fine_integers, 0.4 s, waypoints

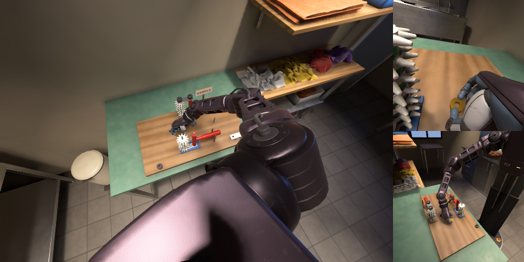R 431 -182 20, -30 34 -89, 75 66 0, 10, tips 15 22 91, 15 53 92, 5 37 57, -8 34 52, -17 33 46. Base. Head -39 62. Camera 100 -44 711, 37 -30 -88, -64 -77 0
43072,-18209,1993,-11139,-24600,-2682,994,1537,2246,9055,1483,5326,9152,535,3675,5696,-829,3397,5151,-1723,3307,4650,0,0,0,-6883,10749

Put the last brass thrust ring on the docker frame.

43082,-18096,2309,-11128,-24664,-2668,0,1444,2645,8860,1557,4762,8927,535,3674,5462,-824,3439,4872,-1750,3360,4368,33,-14,9,-6880,10748
